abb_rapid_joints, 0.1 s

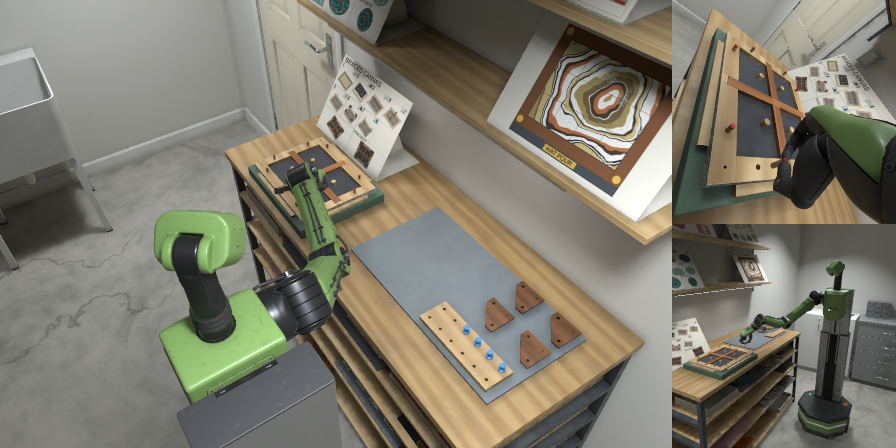R joints 41 32 66 -74 16, 626 -519 107, -7 -24 -97, 82 -56 7, 0, tips 17 36 106, 19 54 108, 6 45 63, -10 43 56. Torso joints 739. Base. Camera -574 95 1294, 63 -35 -70, -53 -85 -6
MoveAbsJ [40.8,32.1,65.6,-74.0,15.9], vmax, fine, tool0;
g_MoveTo 0.0;
Set_thumb [17.4,35.9,105.8];
Set_index [18.8,53.8,107.8];
Set_middle [6.3,44.9,62.8];
Set_ring [-9.9,42.6,56.0];
Set_torso [739.0];
Set_base [0.0,0.0,0.0];

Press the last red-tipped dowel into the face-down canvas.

MoveAbsJ [41.1,31.5,61.6,-69.5,15.9], vmax, fine, tool0;
Set_thumb [18.4,42.9,102.6];
Set_index [19.9,47.1,104.2];
Set_ring [-9.8,42.6,55.9];
